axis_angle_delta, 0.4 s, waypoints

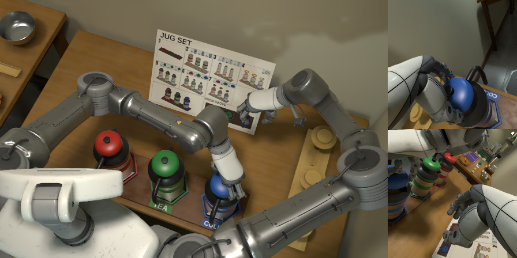R 594 -202 307, 0 0 -100, -25 97 0, 35, tips 14 25 134, 26 76 135, 7 76 135, -11 44 71. L 391 -190 249, -1 1 -100, 51 86 0, 73, tips 11 -7 134, 26 -96 135, 7 -96 135, -11 -46 60. Base. Camera -18 -285 1528, 38 18 -91, 42 -91 0

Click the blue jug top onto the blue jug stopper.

right position: 0.1 0.0 0.0; rotation: 0.67 -0.22 -0.71 0.3; gripper: 3.5; thumb: 0.0 0.0 0.0; index: 0.0 -0.1 0.0; middle: 0.0 0.0 0.0; ring: 0.0 0.0 0.0
left position: 0.0 0.1 -1.2; rotation: 0.99 -0.11 0.02 0.3; gripper: 5.8; thumb: 0.3 -4.5 -1.0; index: -0.2 2.3 -0.2; middle: 0.0 2.2 -0.4; ring: 0.0 0.1 0.0
base: 0.0 0.0 0.0
